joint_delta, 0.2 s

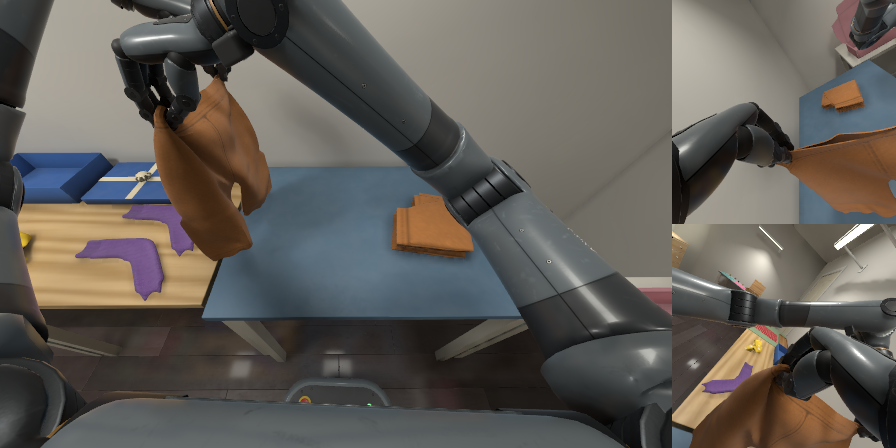R joints 79 17 -36 104 78 -66 9, 427 244 1157, 2 42 -91, 5 91 42, 0, tips 17 44 121, 24 56 125, 6 54 124, -13 48 121. L joints 75 66 -29 74 114 -89 -34, 631 254 1154, 8 -19 -98, -37 91 -20, 0, tips 15 -42 124, 24 -54 125, 6 -54 126, -13 -48 121. Torso joints 550. Base. Head 2 50. Camera 127 3 1301, 64 2 -77, 3 -100 0

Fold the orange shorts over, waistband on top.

R501479478482484519495500t504524487i498481491m500490495r500501500 L485515494490515499475500t507461480i498523489m500514492r500500500 B500500500
